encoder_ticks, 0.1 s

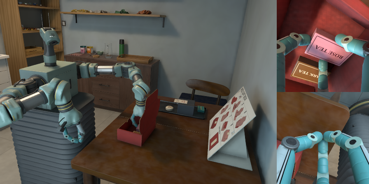R joints 97 75 -79 138 130 -107 -63, 363 -298 122, 22 13 -97, -93 34 -17, 3, tips 0 -9 146, 8 4 147, -8 5 146. L joints 97 11 -102 77 -119 105 85, 555 50 31, 2 13 -99, 61 79 11, 49, tips 0 32 146, 26 -15 146, -32 -18 146. Torso joints 196. Base. Camera 793 -962 620, -24 91 -34, 96 27 4
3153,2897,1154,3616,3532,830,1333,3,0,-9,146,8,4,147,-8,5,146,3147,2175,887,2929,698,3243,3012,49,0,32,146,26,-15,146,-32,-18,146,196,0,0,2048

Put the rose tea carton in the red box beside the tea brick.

3153,2897,1154,3615,3531,831,1332,3,0,-9,146,8,5,146,-9,5,147,3144,2173,886,2927,698,3241,3012,35,0,30,146,25,-14,146,-30,-15,146,196,0,0,2048
